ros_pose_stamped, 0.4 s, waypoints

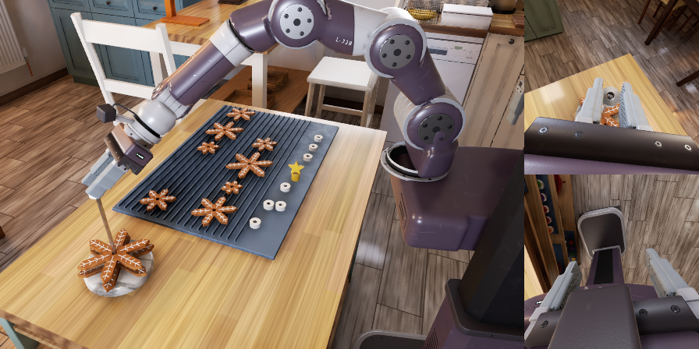R 255 -111 274, 0 0 -100, 0 -100 0, 94. L -83 799 238, -50 61 -61, 77 64 1, 25. Base. Camera -619 405 693, 80 11 -59, 14 -99 1
right_pose: {position: {x: 0.2553, y: -0.1110, z: 0.2741}, orientation: {x: 1.000, y: 0.000, z: 0.000, w: 0.000}}
right_gripper: {position: 0.0940}
left_pose: {position: {x: -0.0833, y: 0.7989, z: 0.2385}, orientation: {x: -0.378, y: -0.814, z: -0.192, w: 0.396}}
left_gripper: {position: 0.0255}
base: {forward: 0.0000, left: 0.0000, turn_left: 0.000}

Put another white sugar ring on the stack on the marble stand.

right_pose: {position: {x: 0.2553, y: -0.1108, z: 0.2741}, orientation: {x: 1.000, y: 0.000, z: -0.001, w: 0.000}}
left_pose: {position: {x: -0.0831, y: 0.7988, z: 0.1448}, orientation: {x: -0.379, y: -0.814, z: -0.192, w: 0.396}}
left_gripper: {position: 0.0218}
